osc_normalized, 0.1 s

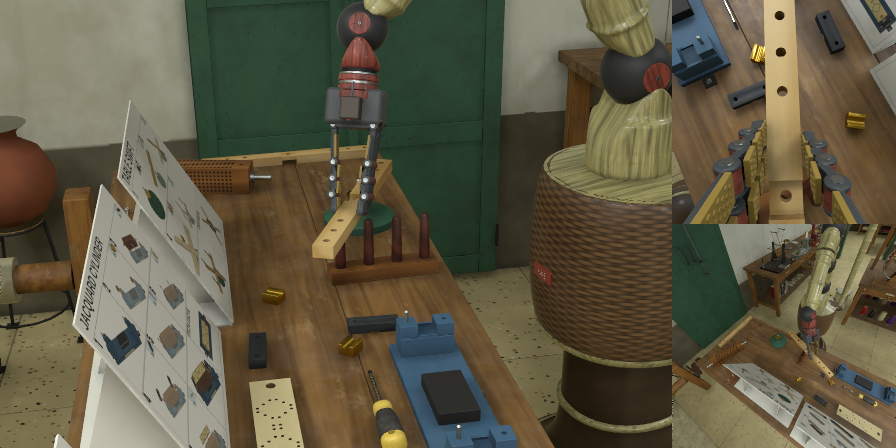R 616 92 954, 22 32 -92, 83 -55 0, 31. Base. Camera 1078 1467 1536, -28 -88 -39, -95 32 -3

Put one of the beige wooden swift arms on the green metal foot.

[-0.071, -0.134, 0.001, 0.004, 0.001, -0.057, 0.77, 0.000, 0.000, 0.000]
